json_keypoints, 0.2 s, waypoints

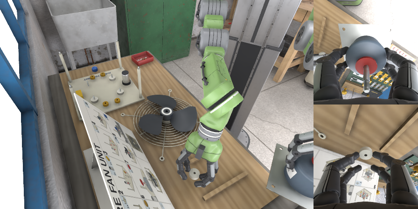R 686 32 83, 33 0 -94, -2 100 -1, 29, tips 18 -22 147, 18 23 147, -18 20 146, -18 -18 146. L 595 275 220, 0 0 -100, 1 100 0, 78, tips 18 48 147, 18 -46 147, -18 -46 147, -18 49 147. Base. Camera 973 81 630, -61 -38 -69, -53 85 1
{"right": {"points": [646.1, 32.7, 195.6, 686.7, 8.1, 82.7, 685.9, 56.7, 82.3], "thumb": [18.4, -21.5, 146.7], "index": [18.4, 23.1, 146.6], "middle": [-18.4, 19.9, 145.6], "ring": [-18.4, -18.4, 145.9]}, "left": {"points": [595.6, 275.1, 340.2, 596.1, 323.6, 220.1, 594.8, 225.8, 220.4], "thumb": [18.4, 48.2, 147.0], "index": [18.4, -45.7, 146.8], "middle": [-18.4, -46.3, 146.8], "ring": [-18.4, 48.6, 146.6]}, "base": [0.0, 0.0, 0.000]}

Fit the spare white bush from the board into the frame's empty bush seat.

{"right": {"points": [652.1, 16.5, 239.1, 693.2, 3.1, 126.0, 690.3, 36.4, 125.9], "thumb": [18.4, -19.1, 145.6], "index": [18.4, 19.9, 145.7], "middle": [-18.4, 18.8, 145.5], "ring": [-18.4, -18.2, 145.5]}, "left": {"points": [595.1, 274.5, 344.9, 595.7, 315.7, 224.9, 594.6, 233.0, 225.0], "thumb": [16.7, 19.1, 143.0], "index": [22.4, 1.4, 132.8], "middle": [-14.4, 0.7, 133.8], "ring": [-14.4, -1.4, 133.6]}, "base": [0.0, 0.2, 0.000]}
